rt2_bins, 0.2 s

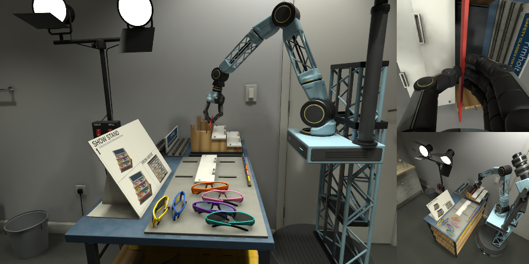R 597 -276 190, 21 0 -98, 98 -2 21, 0, tips 0 -13 176, 30 10 178, 0 10 178, -30 11 178. Base. Camera 527 1260 452, 10 -97 -22, -100 -9 -3

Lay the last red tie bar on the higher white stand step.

0 129 129 124 128 132 130 255 128 128 128 128 128 128 128 128 128 128 128 128 128 128 128
